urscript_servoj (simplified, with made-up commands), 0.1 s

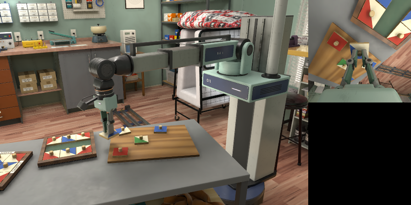R joints -11 91 156 156 0 -91 -10, 807 146 77, -1 0 -100, 36 -93 -1, 12. Torso joints 582. Base. Camera 1031 948 475, -44 -83 -34, -88 47 -3
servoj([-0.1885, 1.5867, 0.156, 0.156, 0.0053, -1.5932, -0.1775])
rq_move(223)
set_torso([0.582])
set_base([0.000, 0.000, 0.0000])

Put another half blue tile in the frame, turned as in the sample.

servoj([-0.1445, 1.5855, 0.187, 0.187, -0.0021, -1.5881, -0.0206])
rq_move(255)
